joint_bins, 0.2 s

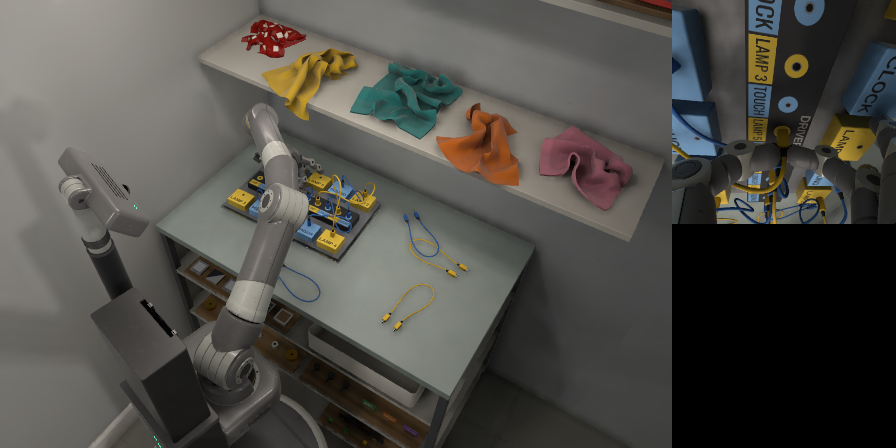R joints -14 49 54 68 -94 112 7, 603 358 63, 21 -31 -93, 93 37 8, 5, tips 0 -16 157, 30 98 175, 0 13 160, -30 98 175. Torso joints 533. Base. Camera -233 -691 1381, 46 48 -74, 73 -69 0

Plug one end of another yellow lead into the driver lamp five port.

128 128 128 128 128 128 128 0 128 128 128 128 126 129 128 128 128 128 126 128 128 128 128 128
